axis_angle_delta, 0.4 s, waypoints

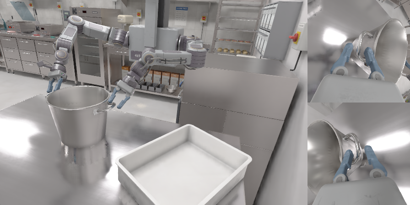R 515 -324 191, 68 21 -70, 0 -96 -28, 28. L 517 5 192, 64 -31 -70, 0 -91 41, 28. Base. Camera 1176 388 546, -86 -28 -42, -33 94 5

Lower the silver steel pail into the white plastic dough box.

right position: 2.0 0.7 -2.1; rotation: 0.01 -0.07 -1.00 0.5; gripper: 0.0
left position: 1.9 -1.0 -2.1; rotation: -0.41 -0.88 -0.24 0.1; gripper: 0.0
